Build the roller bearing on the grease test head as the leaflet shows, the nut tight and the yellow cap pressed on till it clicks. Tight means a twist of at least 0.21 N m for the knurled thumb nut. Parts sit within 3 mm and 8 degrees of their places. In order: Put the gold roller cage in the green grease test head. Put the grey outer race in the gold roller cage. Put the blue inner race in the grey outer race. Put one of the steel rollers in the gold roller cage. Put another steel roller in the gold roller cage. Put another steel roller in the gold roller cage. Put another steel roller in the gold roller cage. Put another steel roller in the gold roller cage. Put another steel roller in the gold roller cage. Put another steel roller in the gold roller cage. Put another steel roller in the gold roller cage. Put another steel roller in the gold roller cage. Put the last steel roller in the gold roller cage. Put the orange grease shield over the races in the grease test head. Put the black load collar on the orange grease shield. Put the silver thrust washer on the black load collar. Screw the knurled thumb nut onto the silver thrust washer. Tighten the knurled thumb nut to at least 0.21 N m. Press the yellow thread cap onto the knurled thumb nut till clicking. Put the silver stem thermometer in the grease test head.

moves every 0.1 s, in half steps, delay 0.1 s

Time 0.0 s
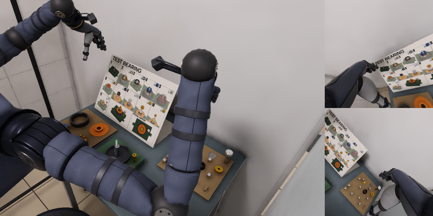C538 R528598374500600500542500591096t515488623i521606624m504606625r487607622l472604602e509616311 L435596461500600500458500409096t515512623i521394624m504394625r487393622l472396602e360587464

hold
R500496500 L500496500
R500484500e500486500 L500486500e500486500
R498470500e500470500 L500470500e500470500
R498458500e500460500 L498458500e500460500
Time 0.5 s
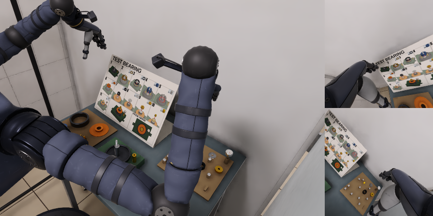C538 R529595374500600500542500591096t515488623i521606624m504606625r487607622l472604602e509614311 L435593461500600500458500409096t515512623i521394624m504394625r487393622l472396602e360586464

R498450500e500450498 L498450500e500454498
R500454500e500454498 L500454500e500456498
R500460500e500462500 L500460498e500462500
R500462500e500462500 L500462500e500462500
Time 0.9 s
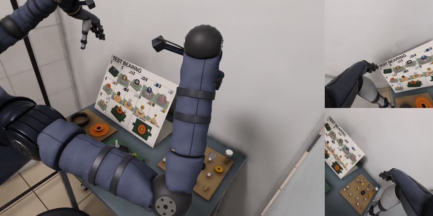C538 R528585374500600500542500591096t515488623i521606624m504606625r487607622l472604602e510604311 L435583461500600500458500409096t515512623i521394624m504394625r487393622l472396602e360576464

R500466500e500466500 L500464500e500464500
R498464500e500466500 L498464500e500466500
R498462500e500464500 L498464500e500464500
R500464500e500466500 L500466500e500464502
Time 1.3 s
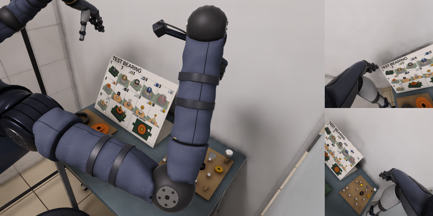C538 R528577374500600500542500591096t515488623i521606624m504606625r487607622l472604602e510596311 L435575461500600500458500409096t515512623i521394624m504394625r487393622l472396602e360568464

R500462500e500462500 L500462500e500460500
R500464500e500464500 L500462500e500462500
R500468500e500468500 L498466500e500466502
R498476500e498478502 L498476500e497472504
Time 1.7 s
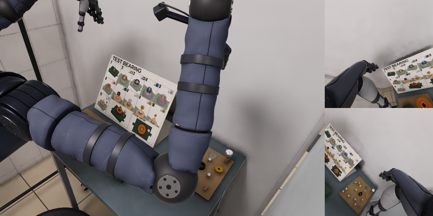C538 R528569374500600500542500591096t515488623i521606624m504606625r487607622l472604602e510588311 L435566461500600500458500409096t515512623i521394624m504394625r487393622l472396602e360559464

hold
R500498500
hold
hold
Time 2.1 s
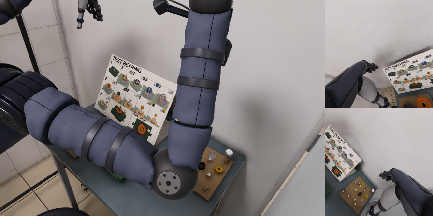C538 R528567374500600500542500591096t515488623i521606624m504606625r487607622l472604602e509585311 L435565461500600500458500409096t515512623i521394624m504394625r487393622l472396602e359556465

hold
hold
R499508504500498500500
R501532515498496500500
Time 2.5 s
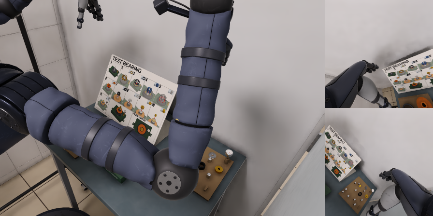C538 R528567374500600500542500591096t515488623i521606624m504606625r487607622l472604602e509585311 L435564461500600500458500409096t515512623i521394624m504394625r487393622l472396602e360556464

R503566525498492500500
R500598533496486501500
R493622537496482501500e474578497
R481640537498480500500e461590493
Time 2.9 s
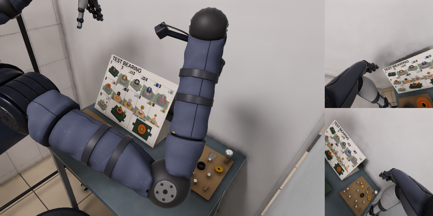C538 R528584380499600497534503594096t515488623i521606624m504606625r487607622l472604602e507594312 L435564461500600500458500409096t515512623i521394624m504394625r487393622l472396602e360556464

R465646532500478500500e447596488
R452640526502478500500e438592484
R446628518502480500500
R444608514504484501500
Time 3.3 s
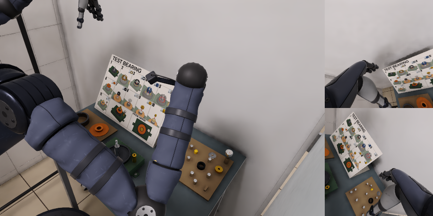C538 R520616387500600497518503598096t515488623i521606624m504606625r487607622l472604602e496615309 L435564461500600500458500409096t515512623i521394624m504394625r487393622l472396602e360556464

R449584509504486499500
R460558505504490499500
R475532501
R490514500500498500500
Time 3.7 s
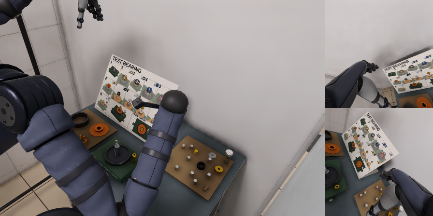C538 R510633389500600500509500600096t515488623i521606624m504606625r487607622l472604602e483627305 L435564461500600500458500409096t515512623i521394624m504394625r487393622l472396602e360556464

hold
hold
R500498500
hold
hold
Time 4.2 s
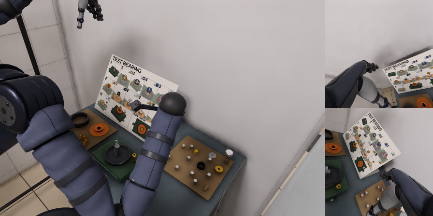C538 R510634389500600500509500600096t515488623i521606624m504606625r487607622l472604602e482628305 L435564461500600500458500409096t515512623i521394624m504394625r487393622l472396602e360556464

hold
R500498500
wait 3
L500502500
L500508502498504500500
L499518504498508500500
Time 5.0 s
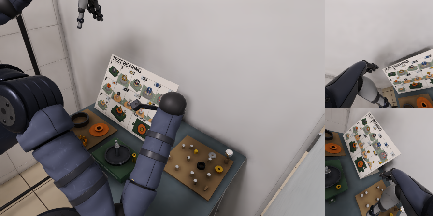C538 R510633389500600500509500600096t515488623i521606624m504606625r487607622l472604602e482628305 L435565461500600500458500409096t515512623i521394624m504394625r487393622l472396602e360556464

L497528504496510501500e499534506
L497538506494512501500e499552508
L497548507494516501500e488558510
L493556507494518501500e486564510
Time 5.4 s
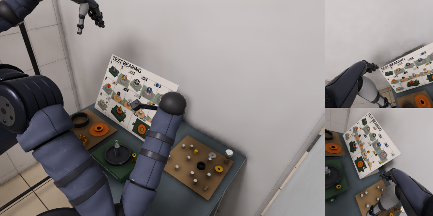C538 R510633389500600500509500600096t515488623i521606624m504606625r487607622l472604602e482628305 L435572462499600496450496413096t515512623i521394624m504394625r487393622l472396602e359564466

L491562504494520499500e480578506
L489570504493522497500e477588502
R498500500 L485576505493522497500e474590497
L481580503494522497500e469596490
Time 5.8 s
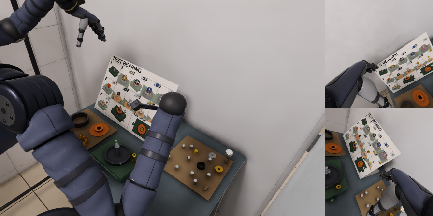C538 R510633389500600500509500600096t515488623i521606624m504606625r487607622l472604602e482628305 L433587463499600491437493423096t515512623i521394624m504394625r487393622l472396602e354580467

L476582499494522497500e469600482
L472582497497522495500e460600476
L466584496499520496500e455598469
L463584493499518496500e453596460
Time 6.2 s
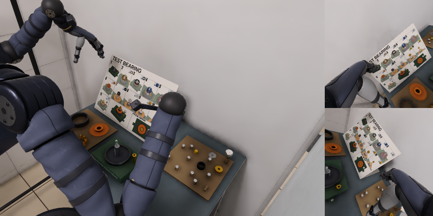C538 R510633389500600500509500600096t515488623i521606624m504606625r487607622l472604602e482628305 L427605462501599488424493435096t515512623i521394624m504394625r487393622l472396602e347602464

L461582493501518496500e450592454
L457578490503516496500e447584447
L454574487505514497500e446574443
L454570485505512497500e446566441
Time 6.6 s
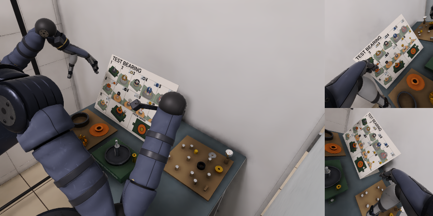C538 R510633389500600500509500600096t515488623i521606624m504606625r487607622l472604602e482628305 L418623461503599489416496445096t515512623i521394624m504394625r487393622l472396602e336622453

L452564483506510499500e448556441
L452556483506510501500e450546444
L456548484506508501500e453538446
L460544484508506501500e459532449
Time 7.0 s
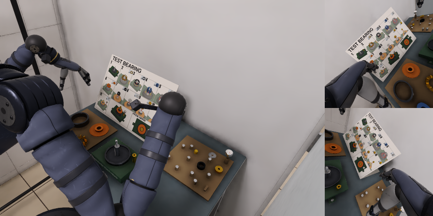C538 R510633389500600500509500600096t515488623i521606624m504606625r487607622l472604602e482628305 L408637457503600493412499452096t515512623i521394624m504394625r487393622l472396602e323635440

L464536485507506503500e464524454
L468528488506506503500e469518461
L474522489504506503500e473512468
L481518492504504503500e482510476
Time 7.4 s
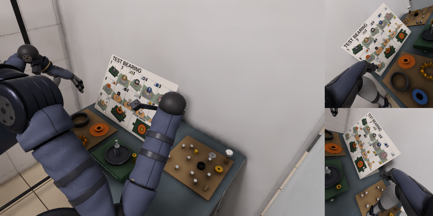C538 R510633389500600500509500600096t515488623i521606624m504606625r487607622l472604602e482628305 L400644454501600498410500456096t515512623i521394624m504394625r487393622l472396602e315641430

L489510496e488506486
L494504497
hold
L500500500
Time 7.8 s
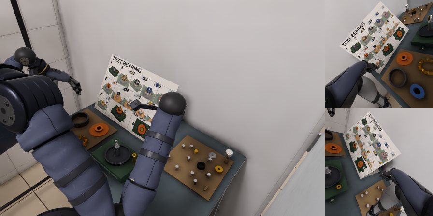C538 R510633389500600500509500600096t515488623i521606624m504606625r487607622l472604602e482628305 L398646453500600500409500458096t515512623i521394624m504394625r487393622l472396602e312642426

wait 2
B499500503
B497500510
B494500521
R498498502 L498500500 B490500533
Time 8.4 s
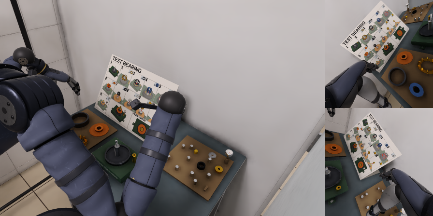C538 R509634391500600500507500600096t515488623i521606624m504606625r487607622l472604602e482628306 L395646453500600500410500456096t515512623i521394624m504394625r487393622l472396602e311642425

L496500499 B487499543
B484499552
B482499558
B480499565
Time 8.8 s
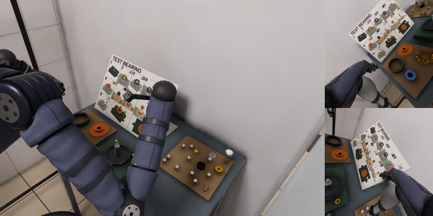C538 R499633404500600500492500600096t515488623i521606624m504606625r487607622l472604602e485628315 L378646449500600500417500444096t515512623i521394624m504394625r487393622l472396602e300642411

R500500500 B478499571
L498500500 B477498575
B476498576
B476498575
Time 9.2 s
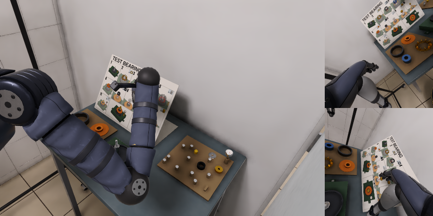C538 R480633421500600500470500595096t515488623i521606624m504606625r487607622l472604602e487628330 L352646438500600500432500426096t515512623i521394624m504394625r487393622l472396602e285642384

L500498498 B477498574
B478498572
B479499567
B480499561
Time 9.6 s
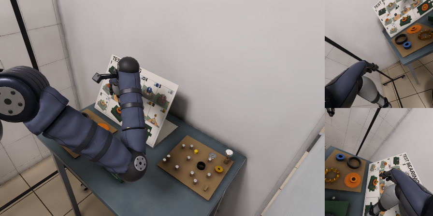C538 R458633433500600500449500586096t515488623i521606624m504606625r487607622l472604602e485628347 L329646420500600500451500413096t515512623i521394624m504394625r487393622l472396602e276642352

L502500500 B483499555
B486499547
B489499536
B492500526
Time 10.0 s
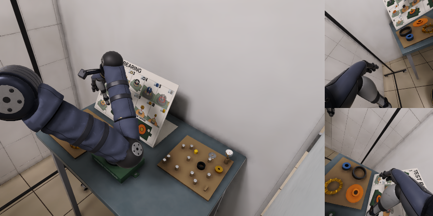C538 R441633438500600500436500577096t515488623i521606624m504606625r487607622l472604602e481628358 L316646405500600500465500406096t515512623i521394624m504394625r487393622l472396602e274642328

R502500500 L502500502 B495500515
R504500499 B497500504
L502500502 B496500491
B490500475
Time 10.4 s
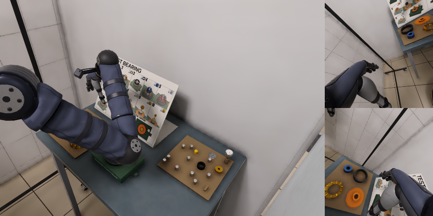C538 R438633438500600500434500575096t515488623i521606624m504606625r487607622l472604602e480628361 L314646401500600500468500405096t515512623i521394624m504394625r487393622l472396602e275642320

B483500460
R505498493 L505498495 B478501447
B474501436
L502498498 B471502431
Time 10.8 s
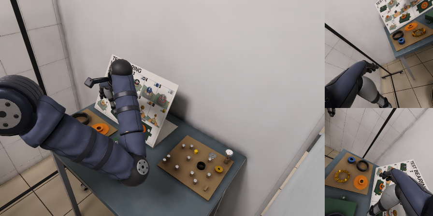C538 R457633421500600500444500583096t515488623i521606624m504606625r487607622l472604602e486628343 L329646401500600500456500410096t515512623i521394624m504394625r487393622l472396602e278642325

B470502429
B471502431
B473502437
B476501445
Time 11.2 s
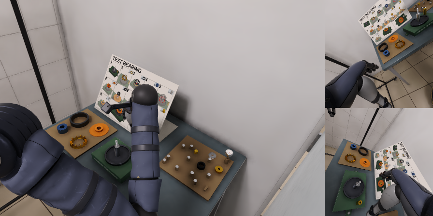C538 R481633388500600500463500593096t515488623i521606624m504606625r487607622l472604602e493628306 L352646396500600500438500421096t515512623i521394624m504394625r487393622l472396602e287642333

B481501457
B487500471
L497502504 B494500486
R497502507 L495502503 B501500492
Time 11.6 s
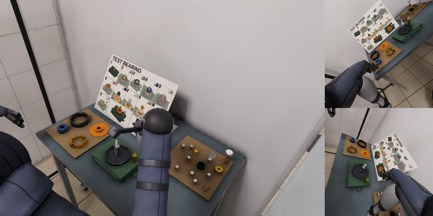C538 R492633368500600500474500597096t515488623i521606624m504606625r487607622l472604602e494628281 L364646391500600500429500429096t515512623i521394624m504394625r487393622l472396602e293642337

B508500484
R502500502 L501502504 B514500468
B520499454
B525499443
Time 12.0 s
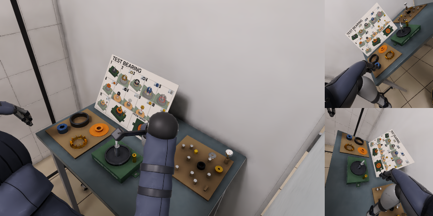C538 R497633364501600500481500598096t515488623i521606624m504606625r487607622l472604602e494628277 L372646396500600500424500435096t515512623i521394624m504394625r487393622l472396602e296642344

R502502500 L504500501 B528499437
B529498432
B529498431
B527499437
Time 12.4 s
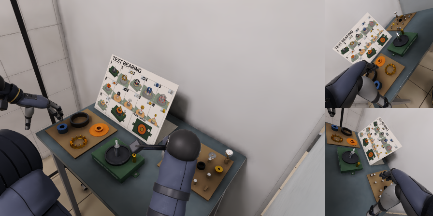C538 R513633351500600500502500600096t515488623i521606624m504606625r487607622l472604602e492628267 L397646408500600500413500451096t515512623i521394624m504394625r487393622l472396602e311642371

B523499446
B519499454
B514499468
R498498500 L496498499 B507500484
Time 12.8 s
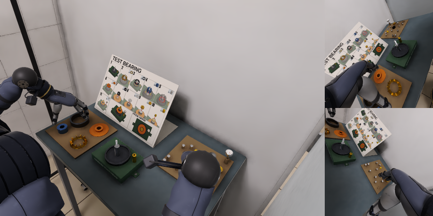C538 R524634338500600500517500598096t515488623i521606624m504606625r487607622l472604602e489628258 L418646413500600500406500466096t515512623i521394624m504394625r487393622l472396602e329642392

R498498502
hold
hold
hold
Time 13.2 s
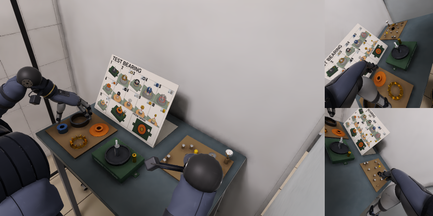C538 R524633337500600500519500598096t515488623i521606624m504606625r487607622l472604602e489628257 L420646413500600500406500467096t515512623i521394624m504394625r487393622l472396602e332642395

hold
hold
L498500500
hold
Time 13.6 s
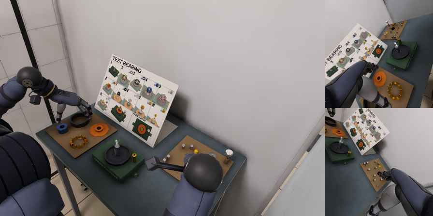C538 R525633337500600500519500598096t515488623i521606624m504606625r487607622l472604602e489628257 L420646413500600500406500467096t515512623i521394624m504394625r487393622l472396602e332642395

hold
hold
Lm500502500
Li498500500m500519499r500511501l500502501
Li496500500m500544485r500542494l502524507
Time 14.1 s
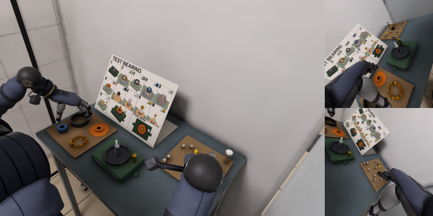C538 R525633337500600500519500598096t515488623i521606624m504606625r487607622l472604602e489628257 L420646413500600500406500467096t515512623i521394624m504394625r487393622l472396602e332642395

Li495500500m501556462r502564467l506554496
Li496500500m502543456r503553448l507562468
Lm502520467r502526452l504540454
Lm501505486l502514464
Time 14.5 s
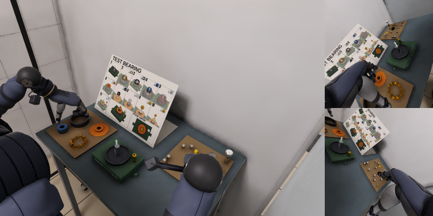C538 R525633337500600500519500598096t515488623i521606624m504606625r487607622l472604602e489628257 L420646413500600500406500467074t515512623i516395624m505451592r489456593l477448599e332642395

Lm501502493
Lt500499500i500503501m500500495r500499497l501499493
L498508502492502499500t500495501i500508501
L495520505479506494500
